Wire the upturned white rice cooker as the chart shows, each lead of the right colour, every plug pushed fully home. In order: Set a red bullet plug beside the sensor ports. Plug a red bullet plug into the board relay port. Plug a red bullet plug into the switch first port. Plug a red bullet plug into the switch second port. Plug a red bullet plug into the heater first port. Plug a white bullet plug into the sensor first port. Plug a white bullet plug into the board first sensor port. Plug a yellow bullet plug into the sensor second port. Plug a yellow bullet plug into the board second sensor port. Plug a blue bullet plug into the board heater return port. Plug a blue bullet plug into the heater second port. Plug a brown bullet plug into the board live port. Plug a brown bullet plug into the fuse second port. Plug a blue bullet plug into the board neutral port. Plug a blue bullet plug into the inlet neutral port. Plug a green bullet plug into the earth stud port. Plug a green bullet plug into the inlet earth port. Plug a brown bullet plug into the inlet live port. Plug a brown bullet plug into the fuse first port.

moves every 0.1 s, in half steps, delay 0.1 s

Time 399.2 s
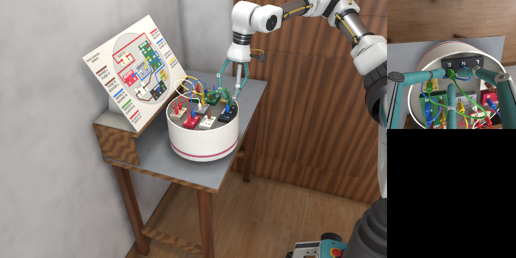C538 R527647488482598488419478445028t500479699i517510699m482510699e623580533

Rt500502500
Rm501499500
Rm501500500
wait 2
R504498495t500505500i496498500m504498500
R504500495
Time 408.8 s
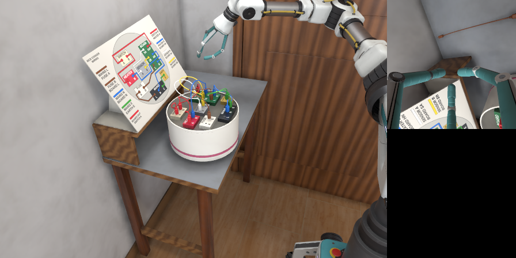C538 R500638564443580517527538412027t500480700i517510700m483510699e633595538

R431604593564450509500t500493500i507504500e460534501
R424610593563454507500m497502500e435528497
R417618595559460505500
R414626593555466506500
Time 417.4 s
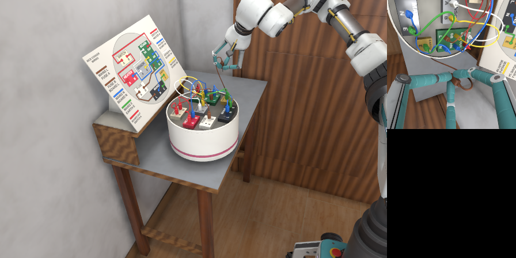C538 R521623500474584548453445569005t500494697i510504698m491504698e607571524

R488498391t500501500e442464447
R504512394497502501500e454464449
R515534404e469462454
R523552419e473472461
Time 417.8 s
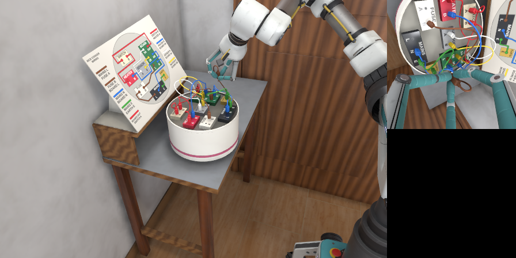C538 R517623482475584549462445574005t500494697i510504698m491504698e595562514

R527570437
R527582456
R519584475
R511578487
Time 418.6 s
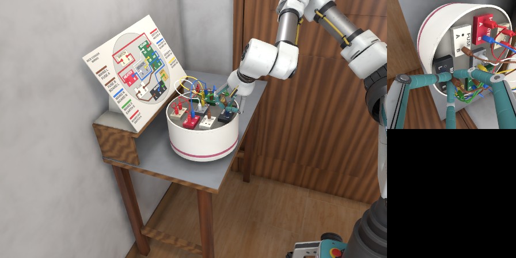C538 R521646469476584549462446575005t500494697i510504698m491504698e586564509

hold
hold
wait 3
R499498502m519497493
hold
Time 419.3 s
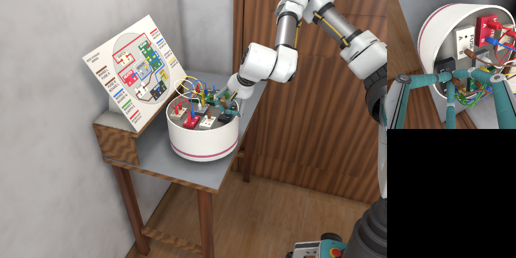C538 R521648469476584548462446575005t500494697i510504698m491504698e586565510

hold
Rt500501500
R501496498502500501500
hold
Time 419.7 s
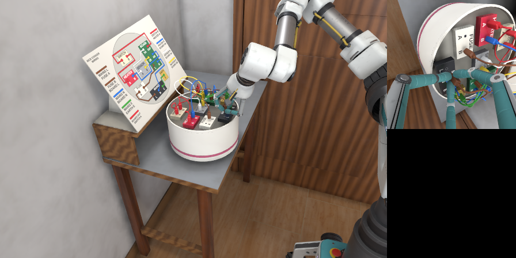C538 R521648470476584548462446575005t500494697i510504698m491504698e586565510

Ri480498493
R501500498
R499504497503500497500
R498508499
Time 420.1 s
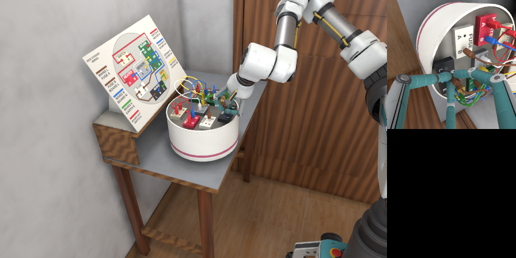C538 R521647470476584549462445575005t500494697i510504698m491504698e586565510

R498508499e495502496
R500510500
R501510498
R501510496t500500499
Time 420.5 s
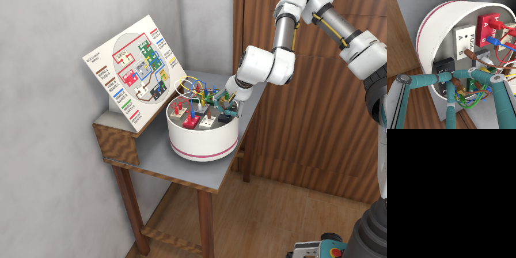C538 R521649470477584550461445574005t500494697i510504698m491504698e585565509

R501510496m519498493
R503508497
R503508499
R501506498
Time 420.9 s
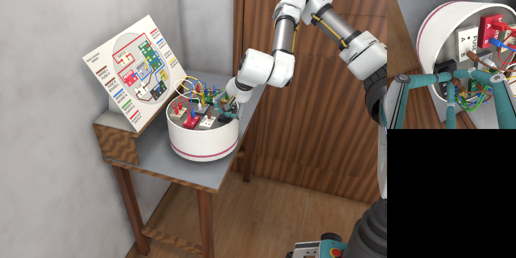C538 R521651470477583550461445574006t500494697i510504698m490504698e584566509

hold
R501502498t500500501i481497493
Rt500506498i485492494m516492494
hold
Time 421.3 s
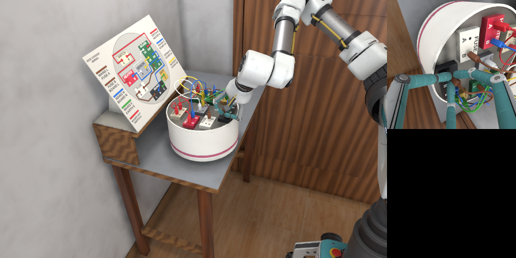C538 R521652470477583550461445574006t500494697i510505698m490505698e584566509

hold
Rt500504498i484494494
Rt500511495i476490489m524489489
R501502498t500514493i471488486m528487486
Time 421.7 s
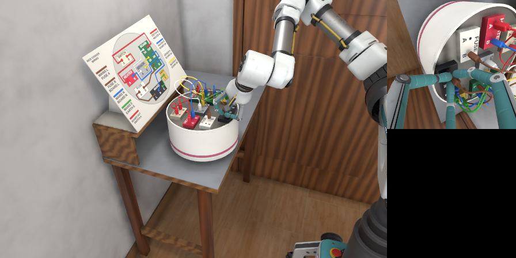C538 R521652470477583550461445574005t500495696i510503698m490503698e584566509

Rt500514494i471487486m529487486
R501504498
R501504498t500512496i471488486m530488486
R501504498i470488486
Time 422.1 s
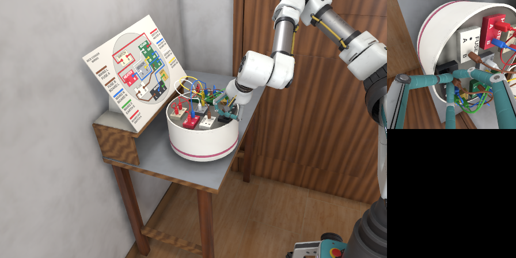C538 R521652470477583550461445574003t500497695i510503698m491503698e584566509

hold
hold
R498500499t500506498i484493494m516494494
R497500501t500499500i500499500m501500500
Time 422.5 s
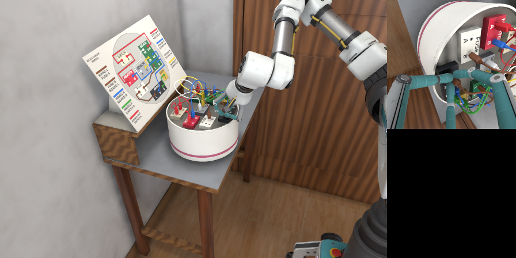C538 R521653470477583550461445574003t500497695i509504698m491503698e584567509

Ri501500500m499500500
R497498501t500499500i501501500m499500500
R500486500496500499500t500498500i501501500m499501500
R500472500491500497500t500497500i502502500
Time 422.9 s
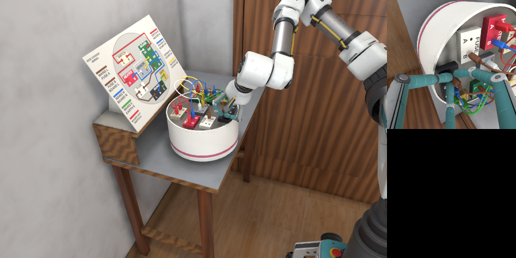C538 R520653470477584550461445574007t500495695i511504698m488504698e584567509

R499458502482500492500m499502500
R499454502474500489500
R496460505467498485500
R496470507463498483500t500493504i499501501m501501501
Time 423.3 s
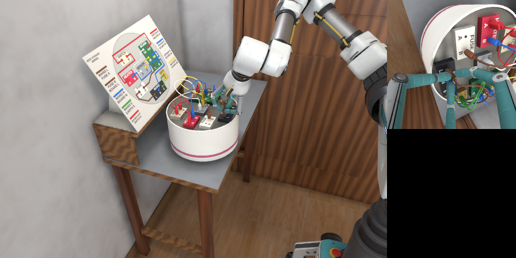C538 R520647470481589541459455579011t500493695i513506698m487506699e588566512

R495482509463498483500t500495503i496499499m505499499
R496490507469500485500t500506498i485492494m516492494e525520527
R496496505478500490500t500501501i498499501m502499501
R499498502t500500502i501501503m499501503
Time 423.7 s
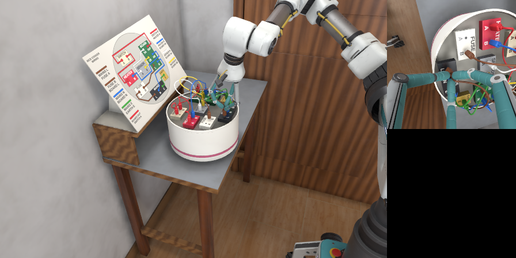C538 R520645471489597522455476586001t500492696i506502696m494502697e593570518

R501500498i500502503m500501503
R503504497t500503501i496499501m504498501
R503510497t500504501i495497500m505497500
R503514497t500505500i495497499m506497499
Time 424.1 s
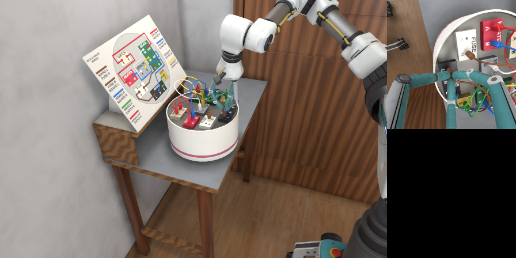C538 R520646471490598519455479587003t500492700i506504700m494503700e594570519

R501520498t500502499i497498499m504498499
R501524498t500509496i489493495m512493495
R501524498t500508497
R501522498
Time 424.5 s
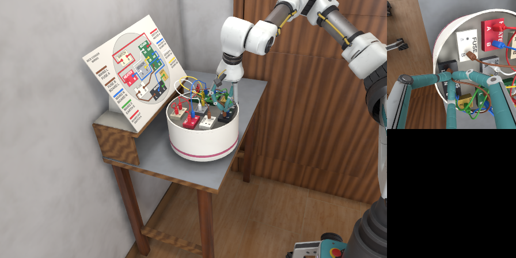C538 R520647471490598519455478587001t500494699i506504700m494503700e594571519

hold
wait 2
Rm512493496
R501510498t500504498i493495497m508495497
R501502498t500500499i498498499m503498499
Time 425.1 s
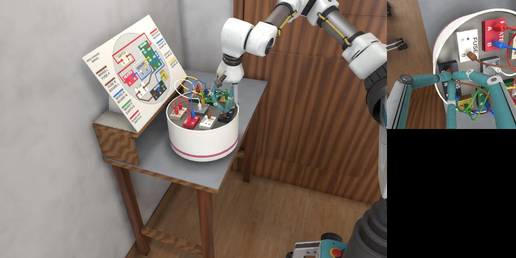C538 R520648471489598519455478587001t500494699i506504699m494504700e594572519

R501496498t500491501i507503500m494503500
R501492498t500486501i511505500m489506500
R503486499t500487501i513506501m488507500
R505480497t500495500i506503500m494504500
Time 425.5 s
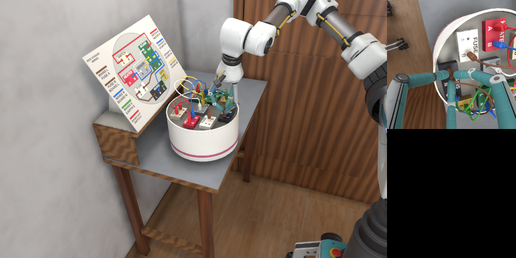C538 R520648471490598519455479587009t500488699i509506699m491505699e594572519

R503484497i501501500m499501500
Rt500502500
Rm501499500
hold
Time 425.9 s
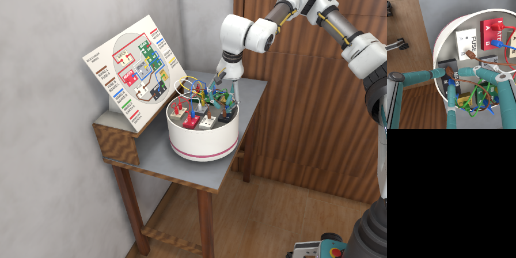C538 R520645471490598519455479587027t500480700i517510699m483510699e595571519

hold
R503468492
R503436491500498500500e510474491
R508392490499486502500e524462491
R515370501495470503500e543468504
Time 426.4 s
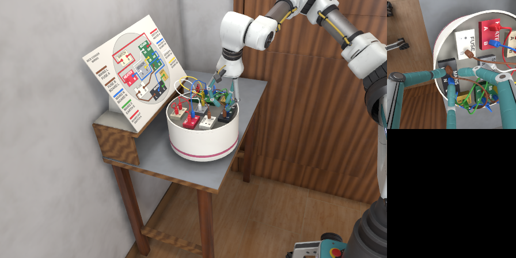C538 R520642471490598519454479586026t500481700i517510699m483510699e595569518

R535388539492444506500
R553424581488422511500
R566470611490406516500
R570500618491398520500t500497500i502501500m498501500
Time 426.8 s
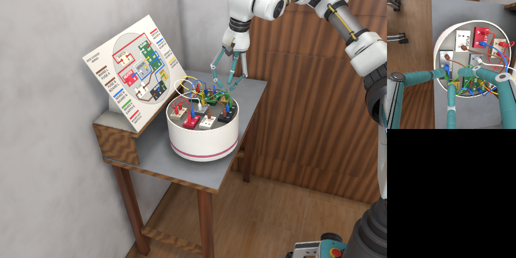C538 R524624475483598511434480573026t500481700i517510699m483510699e606568523

R573520615495396526500t500491500i507504500m493504500e666622571
R574528613499396529500t500487500i511506500m489507500
R576536614505398535500t500484500i514508500m486508500
R574548612507400541500t500484500i515508500m485509500
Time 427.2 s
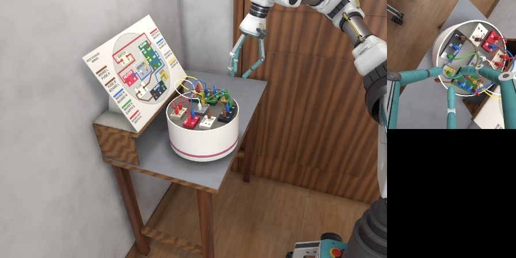C538 R535625494468595492408471526042t500472700i524514699m476513700e634587536

R563572601511402544500t500483500i515509500m485509500
R550594584512408546500m489506500
R528610556512428540500
R510610527511450531500i502501500
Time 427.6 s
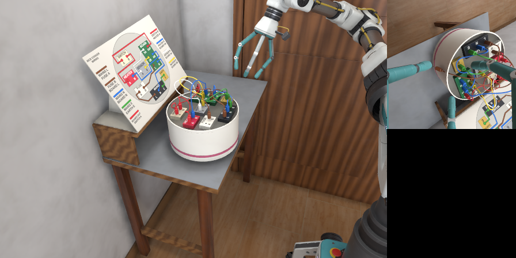C538 R544635511456586474418450473084t500451700i542524700m458524700e660607537

R500594506507472517500
R499576496
R500546494
R502522494502498501500
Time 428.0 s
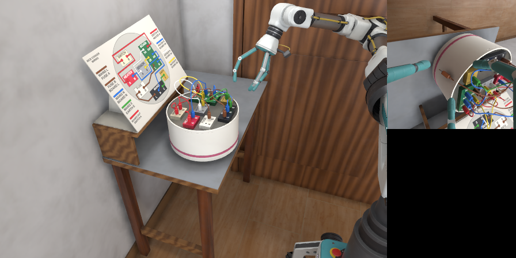C538 R545651514451581467433441455088t500450700i543525700m456525700e669613534

hold
hold
hold
R485506501506500494500t500503500i498499500m503499500
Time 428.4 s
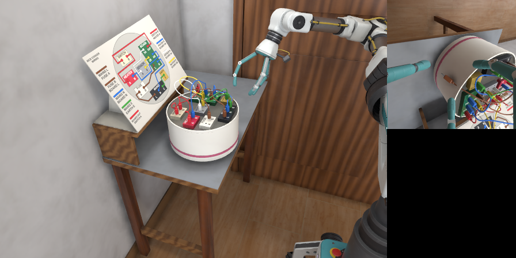C538 R545655514451581467434441453088t500450700i543525700m456525700e670614534

R465514505512496483500t500508500i493496500m507496500
R438528509523492468500t500512500i490494500m510494500
R422536507529490457500t500512500i490494500m510494500e335436531
R426544500528490461500t500512500i490494500m511494500e346442520
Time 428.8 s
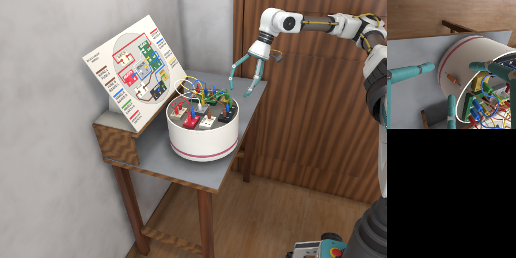C538 R539659515462588472430452447068t500460700i535520700m465520700e661610536

R441544493522494472500t500513500i490494500m511494500
R463538490t500513500i489494500m511494500
R480528489t500513500i489494500m511494500
R491516490t500513500i489494500m511494500
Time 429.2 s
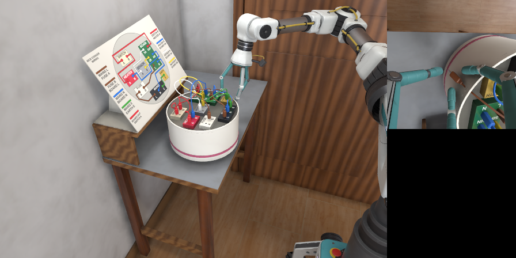C538 R531667516477596481425471440036t500477700i522513700m478513700e639602539

R496508492500500500500t500506500i489494500m511494500
R498502493t500506500i495497500m505497500
R499500496i495497500m504497500
Rt500504498i496498498m504497498
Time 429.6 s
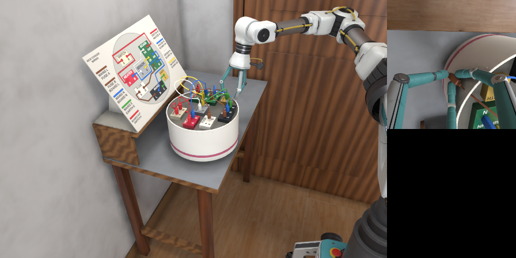C538 R530669515478596481425471440013t500488700i512507700m489507700e637602539

R503498499t500507497i490494496m511494496
Rt500511495i485491493m516491493
Rt500512495i482490492m519490491
R503494499t500511496i480490491m520490491
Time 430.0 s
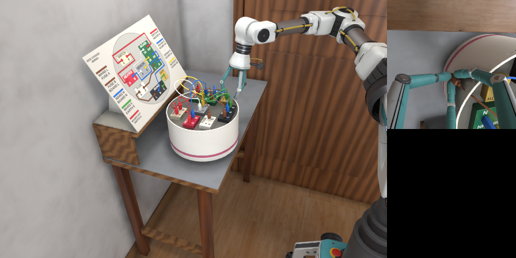C538 R530669515478596481425471440005t500495697i511504699m491503699e637602539

R501488498t500507497i479492491m520493491
R501474498t500506498i478493491
R501458496m521494491
R501444496
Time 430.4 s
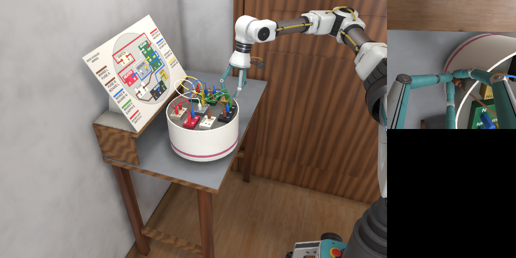C538 R530667515478596481425471440003t500496696i510504698m491503698e637602539

R503438497i478493491
R501452498i477494491m522495491
hold
hold
